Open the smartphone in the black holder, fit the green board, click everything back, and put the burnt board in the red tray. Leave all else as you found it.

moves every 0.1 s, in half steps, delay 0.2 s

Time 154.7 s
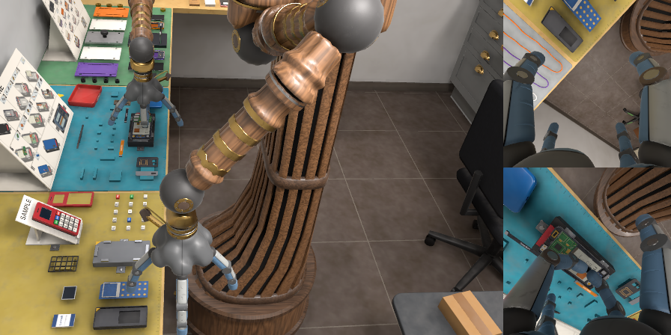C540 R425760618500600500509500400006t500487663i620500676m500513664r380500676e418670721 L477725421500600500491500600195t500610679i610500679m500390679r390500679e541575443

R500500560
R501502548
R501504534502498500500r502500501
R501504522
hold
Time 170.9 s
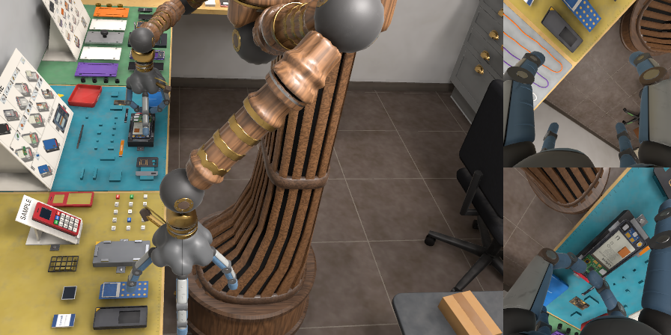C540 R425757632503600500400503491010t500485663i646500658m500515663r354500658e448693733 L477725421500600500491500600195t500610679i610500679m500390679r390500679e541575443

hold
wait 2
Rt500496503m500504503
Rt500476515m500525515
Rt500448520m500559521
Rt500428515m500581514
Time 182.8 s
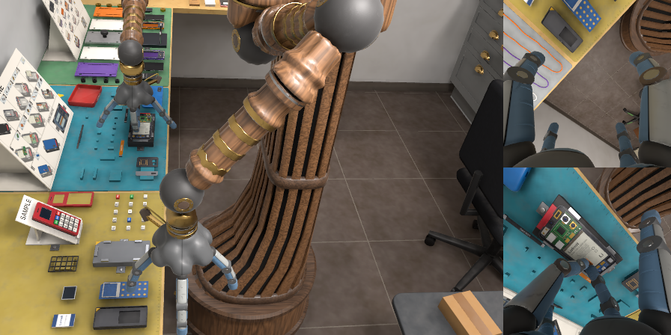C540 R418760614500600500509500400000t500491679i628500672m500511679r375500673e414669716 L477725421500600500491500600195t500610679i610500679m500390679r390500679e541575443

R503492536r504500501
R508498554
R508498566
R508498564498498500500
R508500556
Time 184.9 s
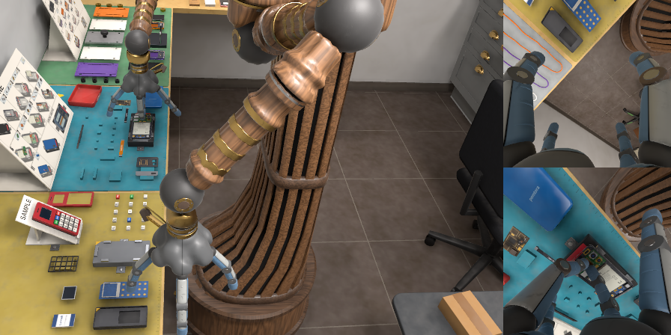C540 R419762634500600500509500400000t500491679i629500671m500511679r385500677e427663734 L477725421500600500491500600195t500610679i610500679m500390679r390500679e541575443

R502514502
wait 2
R502508502
R502504502
R502500502
R502496502
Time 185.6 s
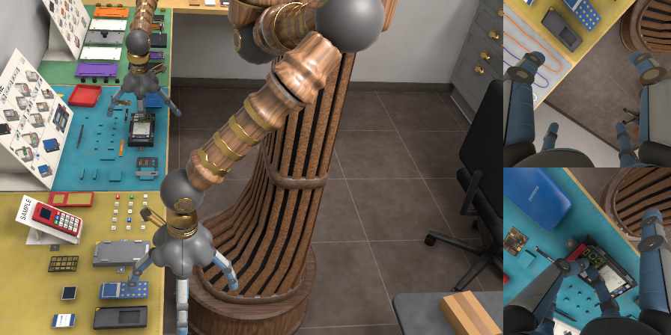C540 R419762634500600500509500400000t500491679i629500671m500511679r385500677e428663734 L477725421500600500491500600195t500610679i610500679m500390679r390500679e541575443

hold
R502496502
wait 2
Rt500513491i502500499m500480487r497500499
R502498502t500506495i506500495m500490492r485500493
Rt500497499i510500493m500500498r481500490
Rt500495500i510500492m500504500r478500486
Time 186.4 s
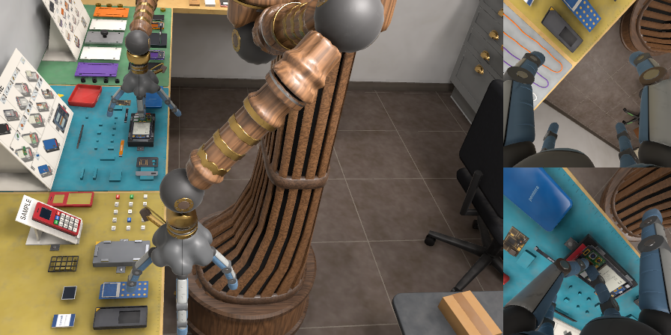C540 R419762634500600500510500400000t500491679i629500671m500511679r384500676e428663734 L477725421500600500491500600195t500610679i610500679m500390679r390500679e541575443

Rt500494500i509500493m500505500r484500489
Rt500496501r488500490
Ri506500495m500502500r493500494
hold
hold
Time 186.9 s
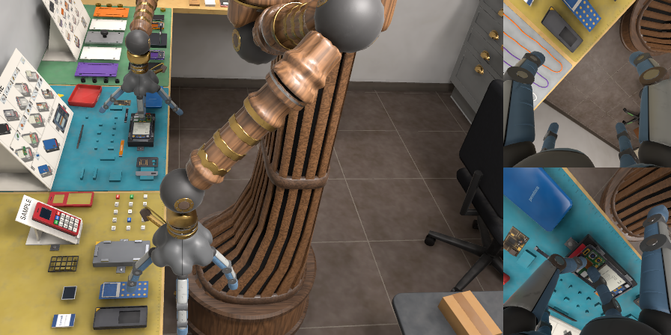C540 R419762634500600500510500400009t500486678i635500667m500514678r359500662e428663734 L477725421500600500491500600195t500610679i610500679m500390679r390500679e541575443

Ri505500496
R500496502
R500490502i505500496
R502484502i505500496
R502478502i505500496
R502470502i505500496e492478500
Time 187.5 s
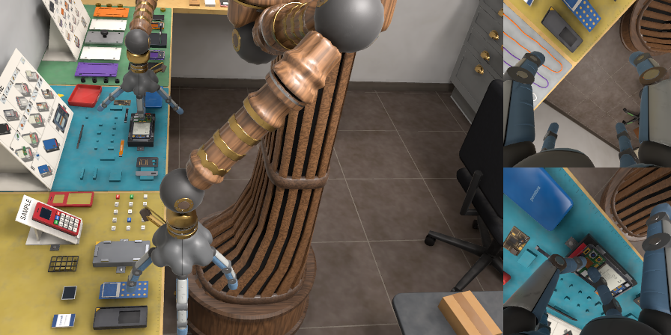C540 R419761634500600500509500400011t500485679i638500665m500515678r354500657e427663734 L477725421500600500491500600195t500610679i610500679m500390679r390500679e541575443

R502466502i505500495
R502476502
Ri504500496
hold
hold
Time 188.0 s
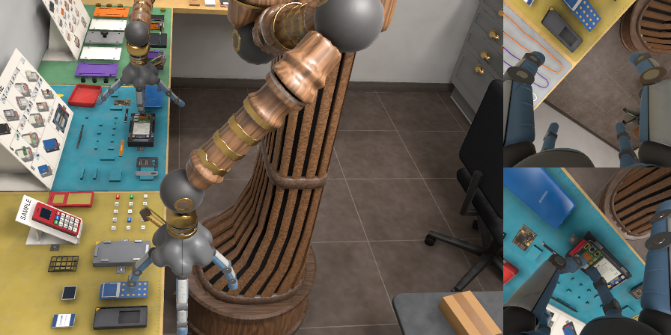C540 R419754634500600500510500400011t500485679i643500661m500515678r354500657e426658735 L477725421500600500491500600195t500610679i610500679m500390679r390500679e541575443

R488500510t500494500m500506501
R473500521t500488500m500511501
R457500533t500484500i505500496m500516500
R445502542t500483500m500518500
R443512542t500482500m500519500
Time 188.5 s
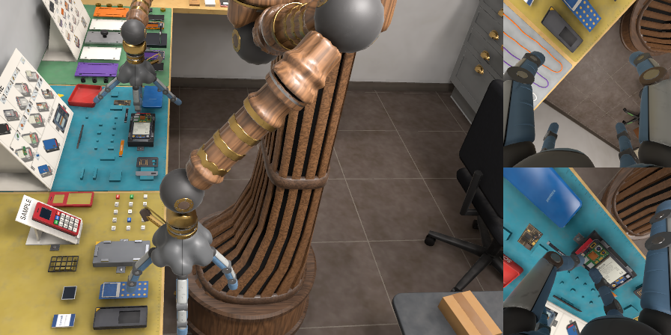C540 R416754636500600500510500400020t500480679i643500661m500519679r354500657e427657736 L477725421500600500491500600195t500610679i610500679m500390679r390500679e541575443

R451522536t500482500i501500499m500520500
R469526523t500486500m500516500
R486524512
R498516504
hold
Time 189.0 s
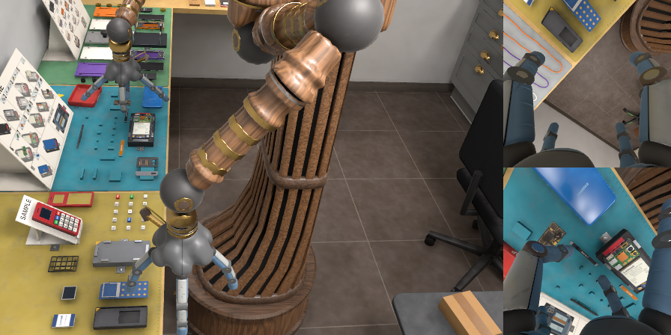C540 R402759645501600500510500400077t500451679i647500657m500548679r354500657e430654740 L477725421500600500491500600195t500610679i610500679m500390679r390500679e541575443

R502498502
hold
hold
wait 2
R500510504
R500522506
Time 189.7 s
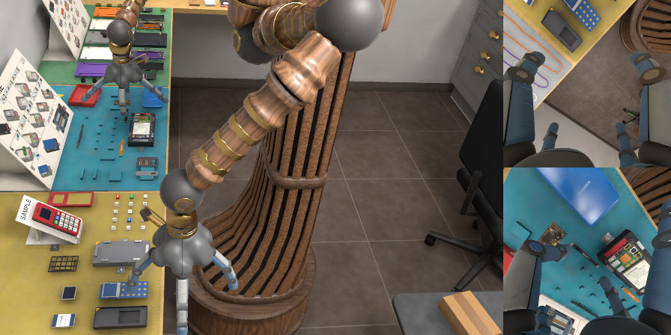C540 R402760646500600500510500400082t500450679i647500657m500551679r354500657e431655740 L477725421500600500491500600195t500610679i610500679m500390679r390500679e541575443

R500532504498498500500
R500534504
R500528504
R502518502e496506494
R502510502
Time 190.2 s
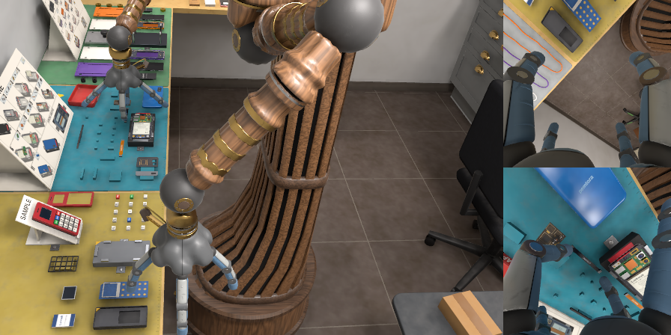C540 R402767646500600500510500401082t500450679i647500657m500551679r354500657e432659739 L477725421500600500491500600195t500610679i610500679m500390679r390500679e541575443

hold
hold
hold
Rt500505500m500495500
hold
Rt500505500
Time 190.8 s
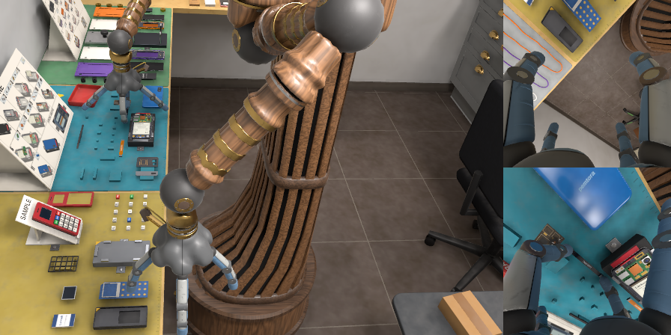C540 R402769646500600500510500401081t500450679i647500657m500551679r354500657e431660739 L477725421500600500491500600195t500610679i610500679m500390679r390500679e541575443

Rt500506500m500495500
Rt500501500m500499500
R502502502500500500500t500505498i497500502m500492497r503500502
R502502502t500510496i493500506m500484495r507500506
Rt500514494i493500506m500478492r508500506
Ri492500506r508500506
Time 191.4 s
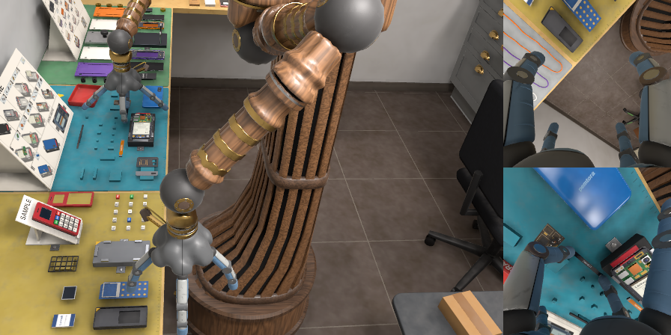C540 R402769646500600500510500401073t500455679i646500658m500548679r355500658e431660739 L477725421500600500491500600195t500610679i610500679m500390679r390500679e541575443

Ri492500506r508500506
R502500502t500514495i492500506r508500505
R502498502i492500505r508500505
R502494502i492500505r508500505
R502490502i492500505r508500505
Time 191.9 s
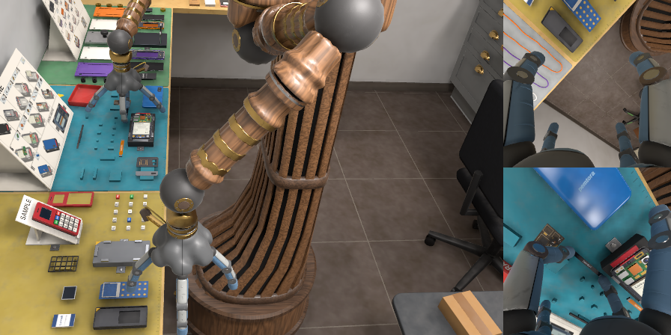C540 R402769646500600500510499401073t500455678i634500667m500548679r366500667e431660739 L477725421500600500491500600195t500610679i610500679m500390679r390500679e541575443

R502484502i492500505r508500504
R502476502i491500505r508500504
R504468498r507500504
R506460492
R517462475i497500501r504500502
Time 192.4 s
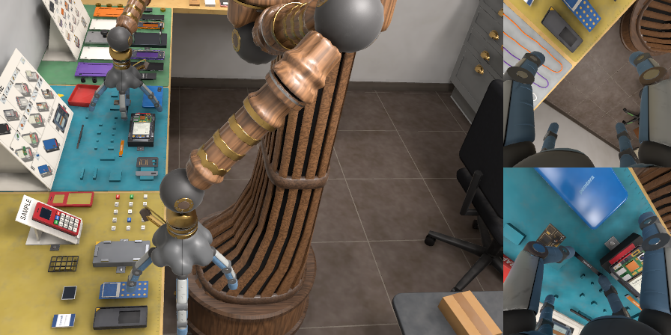C540 R402766646500600500510500401073t500455678i622500674m500548679r379500674e431658739 L477725421500600500491500600195t500610679i610500679m500390679r390500679e541575443

R532468449
R544480431i497500501
R550492420
R550498422e452530439
R542500433e458528443
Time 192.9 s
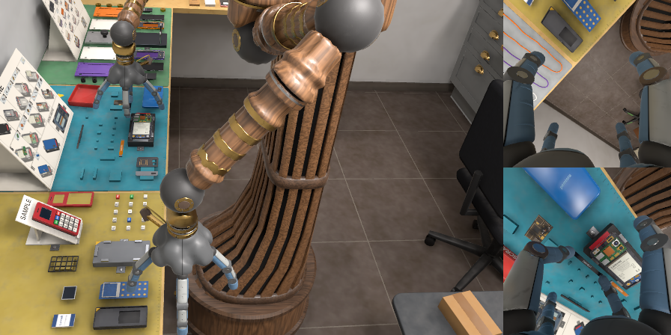C540 R408757636500600500510500401073t500455678i616500677m500548679r385500677e426657735 L477725421500600500491500600195t500610679i610500679m500390679r390500679e541575443

R534500447
R525500463
R515498482
R508500494
hold
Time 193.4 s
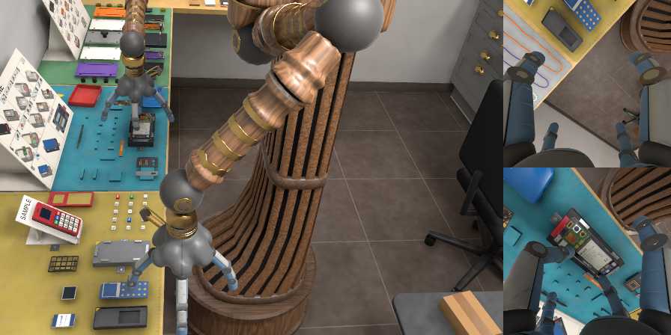C540 R418757620500600500510500401073t500455678i616500677m500548679r385500677e416665721 L477725421500600500491500600195t500610679i610500679m500390679r390500679e541575443

hold
hold
hold
R502508502
R502520502500502500500
R500522502
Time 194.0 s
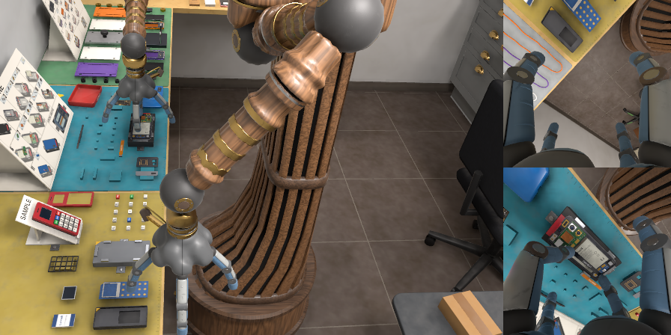C540 R419757618500600500510500401073t500455678i616500677m500548679r385500677e416666720 L477725421500600500491500600195t500610679i610500679m500390679r390500679e541575443

R500518502
R502512502
R502508502
R502506502
R502508502
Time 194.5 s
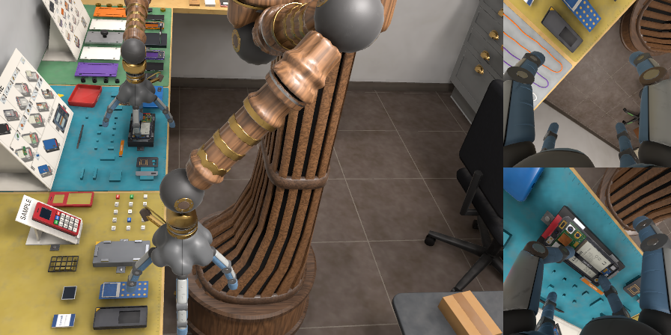C540 R419762618500600500510500400073t500455678i616500677m500548679r385500677e417668720 L477725421500600500491500600195t500610679i610500679m500390679r390500679e541575443

R502512502
R502512502
R502512502
hold
R502508502
R502504504
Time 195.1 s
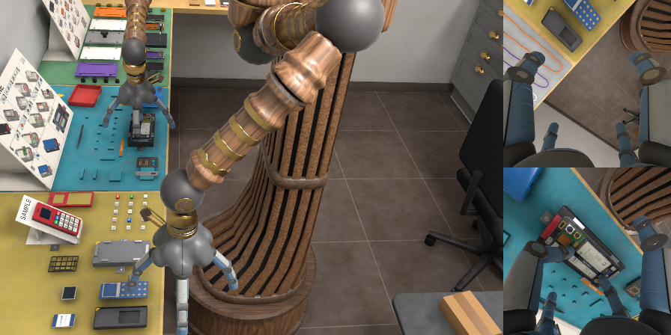C540 R419762618500600500510500400073t500454678i616500677m500547678r385500677e417669720 L477725421500600500491500600195t500610679i610500679m500390679r390500679e541575443

R502500504
R502496502
R502496502
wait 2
Rt500513495i503500499m500481493r497500499
R502498502t500506498i514500492m500490497r486500493
Rt500498500i521500487m500500499r475500485
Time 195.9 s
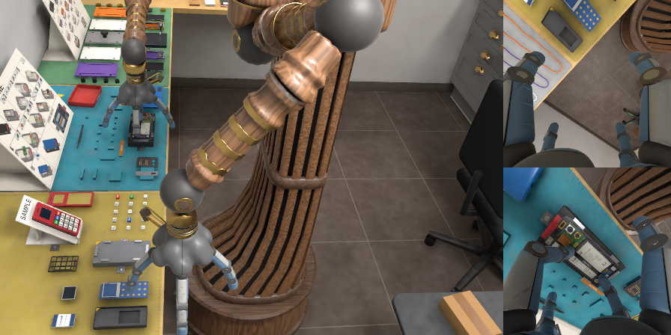C540 R419762618500600500510500400073t500454678i616500677m500547679r385500677e417669720 L477725421500600500491500600195t500610679i610500679m500390679r390500679e541575443

Rt500495500i525500484m500504500
Rt500494500i518500487r484500489
Ri511500492r490500492
Rt500499500
Ri505500496
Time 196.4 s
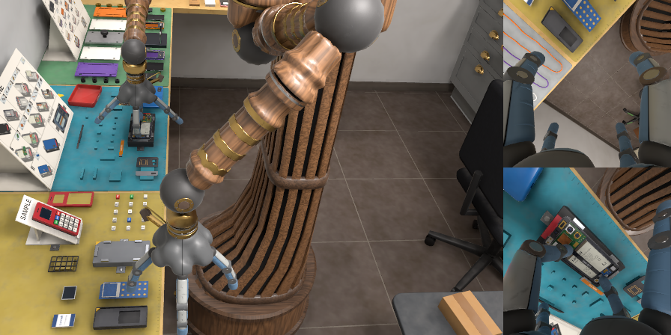C540 R419762618500600500510500400081t500449678i644500660m500550678r358500661e417669720 L477725421500600500491500600195t500610679i610500679m500390679r390500679e541575443

Ri503500497r498500498
Rm501501501
R502496502
R502492502
R502484502m500501500
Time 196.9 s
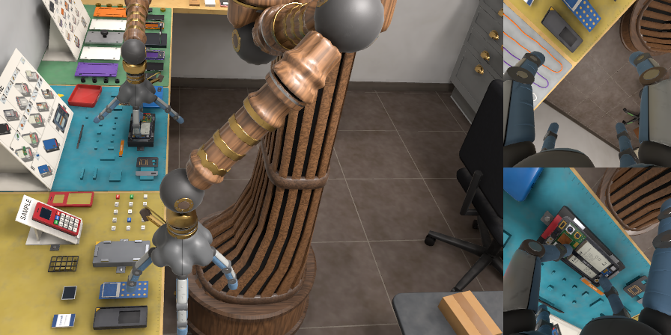C540 R419762618500600500510500400082t500449678i646500657m500550678r356500659e417669720 L477725421500600500491500600195t500610679i610500679m500390679r390500679e541575443

R500480498
R492480484m500500499
R483484467
R470490445
R462496431e458506429
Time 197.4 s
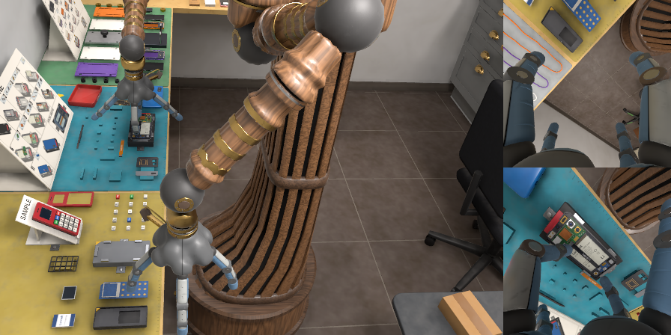C540 R418758615500600500510500400082t500449678i646500657m500551679r356500659e415667719 L477725421500600500491500600195t500610679i610500679m500390679r390500679e541575443

R464504431e462506429
R466508439
R477512459
R489516478
R496510494
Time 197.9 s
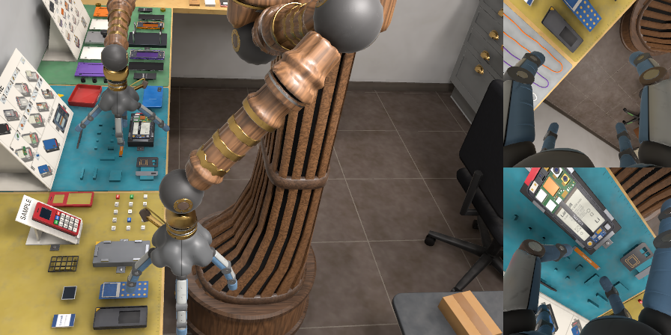C540 R408758598501600501510501400082t500449678i646500657m500551678r356500659e406669701 L477725420500600500491500600195t500610679i610500679m500390679r390500679e541575443

hold
hold
R502500502
hold
hold
hold
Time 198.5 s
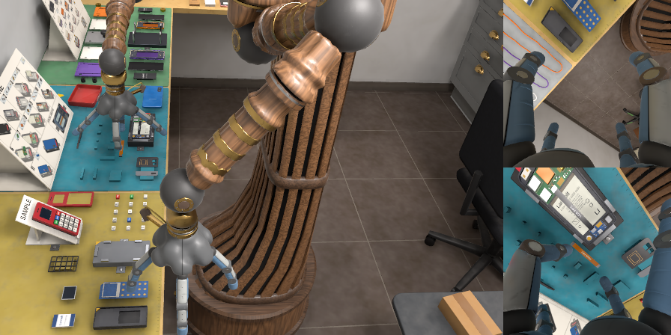C540 R407760596500600500510500400082t500449678i646500657m500551678r356500659e405671699 L477725421500600500491500600195t500610679i610500679m500390679r390500679e541575443

R502510502
R502522504
R502530504
R502532504500498502500
R502528502
R502518502
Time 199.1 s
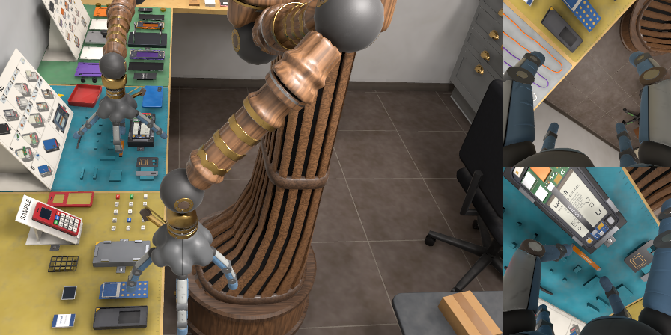C540 R407765596500600500509500400082t500449678i646500657m500551678r356500659e406673698 L477725421500600500491500600195t500610679i610500679m500390679r390500679e541575443

R502508502
hold
hold
Rt500502500m500498500r498500498
Rt500504500m500496500
hold
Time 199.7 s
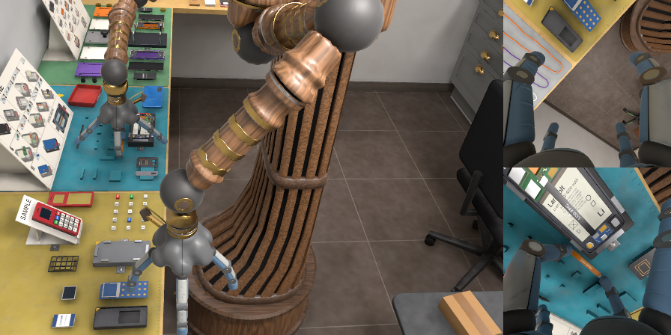C540 R407769596500600500510500401082t500449678i646500657m500551678r356500659e407675698 L477725421500600500491500600195t500610679i610500679m500390679r390500679e541575443

Rt500504500m500496500
Rt500504500m500496500
Rt500504500m500496500
Rt500499500m499500500
Rt500505498i497500503m500492497r499500499
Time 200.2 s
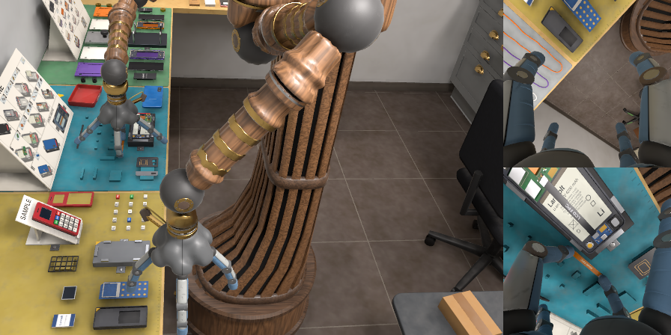C540 R407769596500600500510500401073t500454679i646500657m500547679r357500660e407675698 L477725421500600500491500600195t500610679i610500679m500390679r390500679e541575443

Rt500511496i493500506m500484494r503500502
Rt500515495m500479493r507500505
Ri492500506r508500506
Ri492500506r505500504
Ri492500506r502500501
Ri492500505
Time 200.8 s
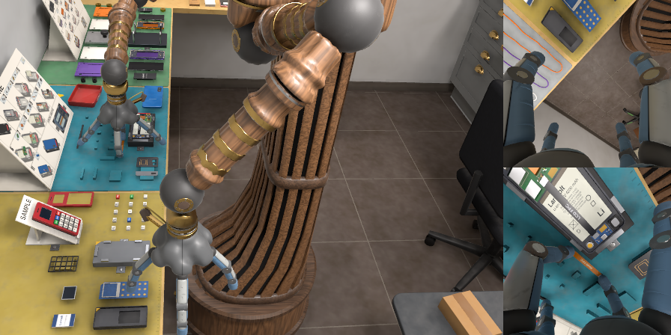C540 R407769596500600500510500401073t500454679i639500663m500547679r368500669e407675698 L477725421500600500491500600195t500610679i610500679m500390679r390500679e541575443

R500496502i492500505r501500500
R500492502i492500505r505500503
R502486502i492500505r507500504
R502480502i491500505r507500504
R502474504
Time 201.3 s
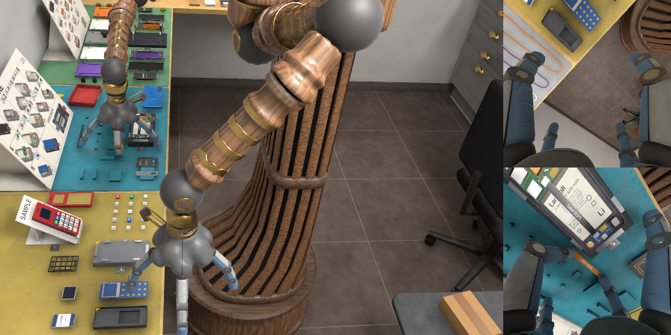C540 R407768596500600500510500401073t500455678i627500671m500547679r371500671e407675698 L477725421500600500491500600195t500610679i610500679m500390679r390500679e541575443

R504466506r504500502e492480506
R510462512i497500501e494476512
R523466529e505480528
R536472549i497500501r503500501e517484545
R544482563e526488557
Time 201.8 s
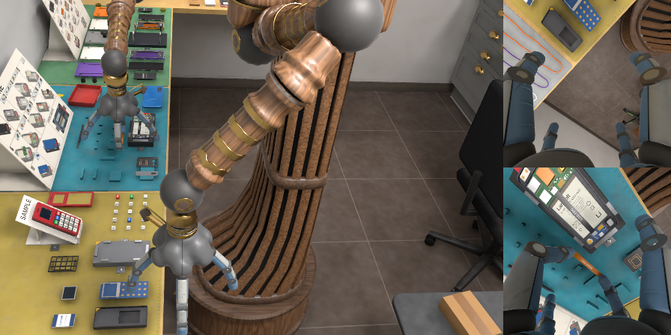C540 R407762597499600500510500401073t500455678i619500676m500547679r379500675e406671700 L477725421500600500491500600195t500610679i610500679m500390679r390500679e541575443

R546492567e532492563
R544498561r503500501e530492553
R538500549e525494541
R527500535e519496529
R519500523e511494518
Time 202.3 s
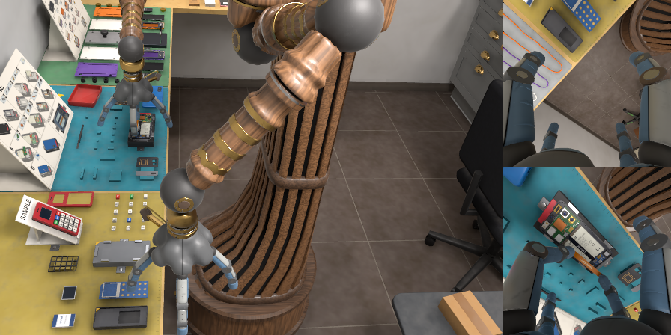C540 R418757613499600499510500401073t500455678i616500677m500547679r383500676e413667715 L477725421500600500491500600195t500610679i610500679m500390679r390500679e541575443

R510500514
R504500506500502498500
hold
hold
hold
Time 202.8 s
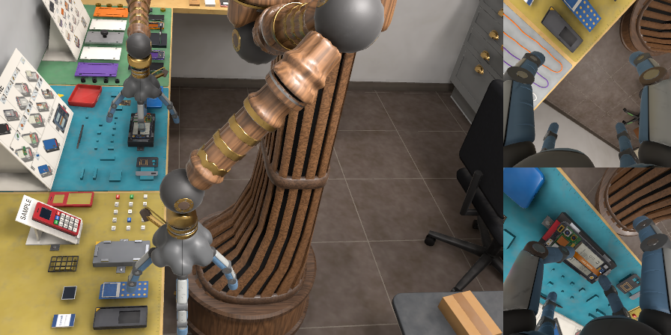C540 R423757618500600500510500400073t500455678i616500677m500547679r385500677e417666721 L477725421500600500491500600195t500610679i610500679m500390679r390500679e541575443

R500510502
R502520502500498500500
R502522502
R502520502
R502514502
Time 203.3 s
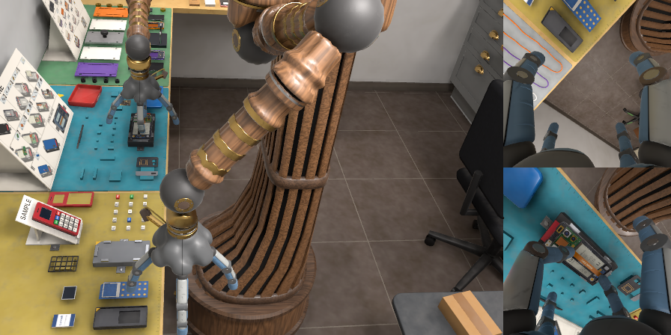C540 R423758618500600500510500400073t500455678i616500677m500547679r385500677e417668720 L477725421500600500491500600195t500610679i610500679m500390679r390500679e541575443

R502508502500500502500
R502506502
R502510502
R500512502
R502512502
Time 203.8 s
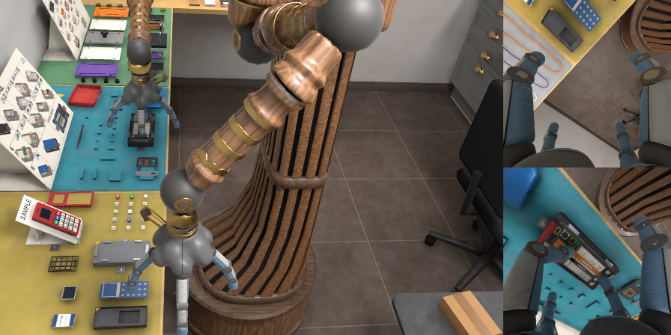C540 R423762618500600500510500401073t500455678i616500677m500547679r385500677e417669720 L477725421500600500491500600195t500610679i610500679m500390679r390500679e541575443

R502514502
R502512502
R502508504
R502504504
R502500502
R502498502
R502496502
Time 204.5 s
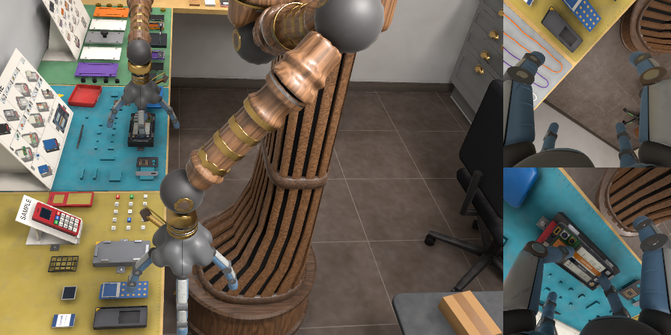C540 R423762618500600500510500401073t500454679i616500677m500547679r385500677e417669720 L477725421500600500491500600195t500610679i610500679m500390679r390500679e541575443

hold
R502496502
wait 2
Rt500513495i503500499m500481493r497500499
R502498502t500506498i514500492m500490497r486500493
Rt500498500i524500486m500500499r479500487
Rt500495500i522500486m500503500r476500484
Ri516500489m500504500r482500487
